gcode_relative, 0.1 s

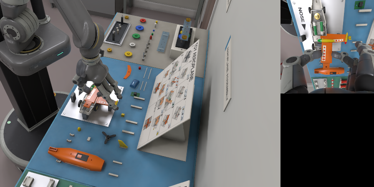R 465 33 119, 0 0 -100, 92 38 0, 27, tips 0 -28 158, 30 95 176, 0 23 160, -30 103 174. Base. Camera 1006 -385 887, -40 53 -75, 75 66 7

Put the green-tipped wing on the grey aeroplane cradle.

G91 G1 X-11.7 Y-2.4 Z-0.7 A0.0 B-0.3 C10.3 S12.2
